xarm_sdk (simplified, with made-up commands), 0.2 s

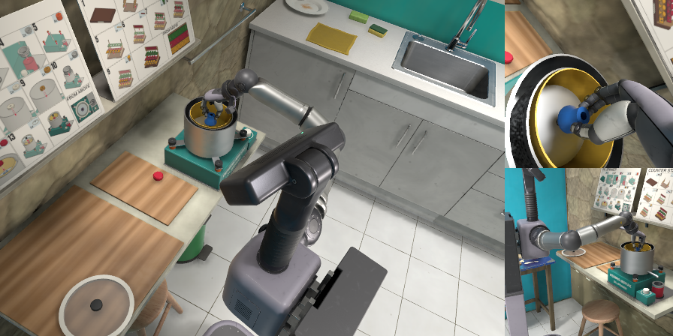R 523 -362 214, 1 -4 -100, 98 19 0, 17, tips 13 23 105, 20 54 105, 6 51 106, -8 35 49. Base. Camera -54 388 1020, 31 -60 -74, -79 -60 16
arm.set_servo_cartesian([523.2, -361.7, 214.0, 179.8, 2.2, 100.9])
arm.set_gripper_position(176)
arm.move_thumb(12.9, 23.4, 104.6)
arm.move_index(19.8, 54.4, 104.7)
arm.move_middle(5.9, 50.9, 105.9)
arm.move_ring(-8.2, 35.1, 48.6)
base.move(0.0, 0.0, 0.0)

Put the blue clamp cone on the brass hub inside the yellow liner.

arm.set_servo_cartesian([522.8, -361.7, 190.2, 179.8, 2.2, 100.9])
arm.set_gripper_position(19)
arm.move_thumb(12.9, 31.3, 102.6)
arm.move_index(19.4, 51.9, 104.1)
arm.move_middle(5.5, 45.1, 103.7)
arm.move_ring(-8.2, 35.1, 48.5)
